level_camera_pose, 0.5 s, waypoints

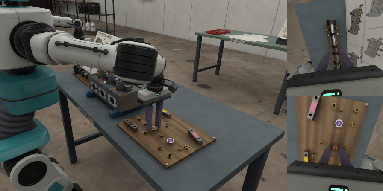R 45 482 725, 0 100 0, -80 0 -60, 34. L -388 419 1329, 0 100 0, 80 0 60, 45. Base. Camera 504, 0 43 90, 100 -1 0
R511621431500600500420500440034 L403605582500600500580500560045 B500500500

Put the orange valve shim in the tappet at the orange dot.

R511620431501600499420500440000 L403605582500600499580500560045
